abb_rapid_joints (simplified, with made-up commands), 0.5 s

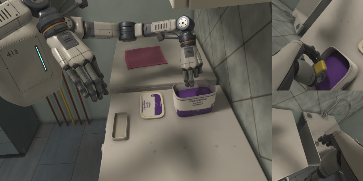R joints 115 13 -80 94 -102 98 -101, 441 38 376, 0 0 -100, 100 0 0, 96, tips 15 -12 123, 21 106 124, 4 106 125, -13 107 122, -28 104 102. L joints 40 64 -16 61 92 -82 -71, 467 451 158, 11 8 -99, -63 77 -1, 29, tips 15 -24 124, 24 -68 125, 6 -69 125, -10 -41 59, -22 -41 53. Torso joints 640. Camera 876 -173 690, -61 51 -61, 70 71 -11
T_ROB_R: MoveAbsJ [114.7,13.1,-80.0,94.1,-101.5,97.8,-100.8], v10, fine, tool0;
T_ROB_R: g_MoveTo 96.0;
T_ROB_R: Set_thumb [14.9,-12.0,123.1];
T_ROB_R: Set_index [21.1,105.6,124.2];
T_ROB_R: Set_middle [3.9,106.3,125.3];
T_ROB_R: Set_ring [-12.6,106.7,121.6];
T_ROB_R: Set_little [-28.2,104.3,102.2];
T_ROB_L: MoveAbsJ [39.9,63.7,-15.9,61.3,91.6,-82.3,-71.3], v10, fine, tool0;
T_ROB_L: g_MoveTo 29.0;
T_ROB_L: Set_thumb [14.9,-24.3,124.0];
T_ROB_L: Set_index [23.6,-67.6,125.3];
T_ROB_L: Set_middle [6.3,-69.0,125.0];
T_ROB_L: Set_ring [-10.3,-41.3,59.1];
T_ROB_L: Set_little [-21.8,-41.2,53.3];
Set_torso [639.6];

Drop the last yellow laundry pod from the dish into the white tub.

T_ROB_L: MoveAbsJ [46.2,58.5,-18.6,46.5,87.3,-81.9,-82.3], v150, fine, tool0;
T_ROB_L: g_MoveTo 14.1;
T_ROB_L: Set_thumb [15.7,-30.0,123.0];
T_ROB_L: Set_index [23.1,-64.0,124.5];
T_ROB_L: Set_middle [6.3,-67.4,124.5];
T_ROB_L: Set_ring [-10.5,-41.4,59.1];
T_ROB_L: Set_little [-21.4,-41.2,53.1];
